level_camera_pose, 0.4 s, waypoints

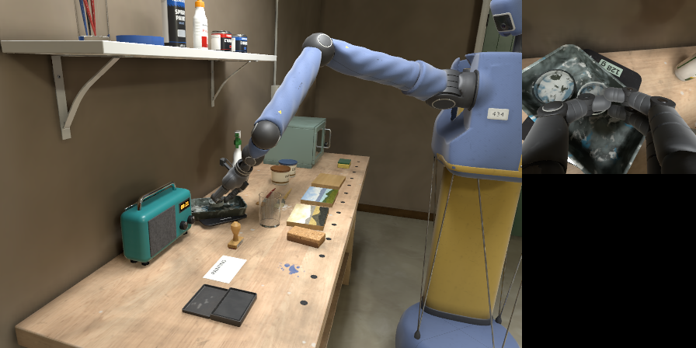R -140 487 1292, -45 76 46, 59 -14 80, 0, tips 0 -9 159, 15 2 159, -15 9 161. Camera 547, 1 29 96, 100 -2 0
R465622573455576546559486580000t500500500i500500500m500500500

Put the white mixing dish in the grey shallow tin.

R465624573455576546558487580000t500508495i500496498m500488493
